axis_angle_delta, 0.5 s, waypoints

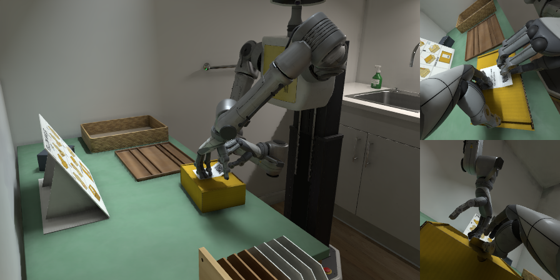R 467 139 911, 86 -11 -50, 49 -6 87, 15, tips 16 32 134, 26 63 135, 8 65 135, -11 58 129. L 530 195 902, -7 21 -97, -31 92 22, 74, tips 11 -5 134, 27 -94 136, 7 -96 135, -11 -98 131. Base. Camera 1070 1127 1396, -46 -83 -33, -88 48 0

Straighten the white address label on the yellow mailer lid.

right position: -0.8 0.2 0.0; rotation: -0.11 0.43 0.90 0.1; gripper: 3.0; thumb: -0.2 -0.8 0.0; index: -0.1 0.8 0.0; middle: -0.1 0.6 0.0; ring: 0.0 1.3 0.2
left position: -0.1 0.2 -0.5; rotation: 0.85 0.26 0.47 1.0; gripper: 7.7; thumb: 0.0 0.0 0.0; index: -0.3 -0.5 0.0; middle: 0.0 -0.1 0.0; ring: 0.0 0.0 0.0
base: 0.0 -0.1 0.0
